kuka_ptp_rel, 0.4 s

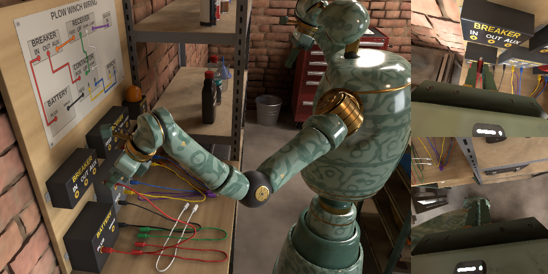R joints 131 36 -66 136 -98 118 -133, 264 -105 418, 32 12 -94, 35 -94 0, 6. L joints 50 49 13 79 78 -119 32, 541 617 294, 61 14 -78, 23 -97 0, 13. Torso joints 355. Base. Camera 64 1118 794, 35 -79 -50, -92 -40 0

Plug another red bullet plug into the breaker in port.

R: GRIP(8.1)
L: PTP_REL {A1 7.14, A2 -1.43, A3 -4.56, A4 -15.14, A5 -10.04, A6 13.99, A7 -12.32}
L: GRIP(0.3)
